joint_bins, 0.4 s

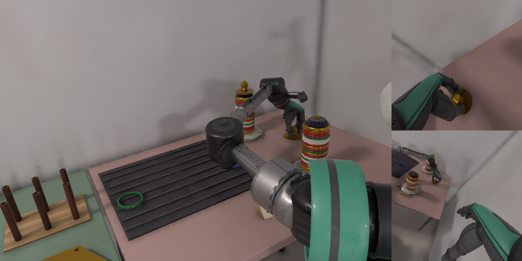R joints 158 51 -63 92 -68 112 -153, 420 -198 365, 0 -1 -100, 87 50 -1, 96, tips 15 -12 123, 21 106 124, 4 106 125, -13 107 122, -28 104 102. L joints 123 50 -89 73 102 -62 -14, 719 254 21, -1 -1 -100, -81 58 0, 24, tips 15 -28 124, 24 -66 126, 6 -66 125, -10 -40 66, -21 -39 59. Torso joints 55. Base. Camera -335 283 507, 87 28 -41, 27 -96 -9

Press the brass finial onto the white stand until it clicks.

128 128 128 128 128 128 128 255 128 128 128 128 128 128 128 128 128 128 128 128 128 128 128 128 128 128 128 128 128 128 1 129 119 124 127 131 126 128 131 126 128 128 126 128 128 126 128 128 128 128
